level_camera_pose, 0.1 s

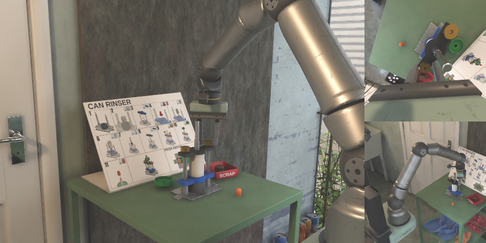R 82 295 1125, 0 100 0, -98 0 17, 36. Camera 450, 0 20 98, 100 -1 0
R521574531500600500402500517036

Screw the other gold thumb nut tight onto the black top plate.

R520574531500600500404500471036
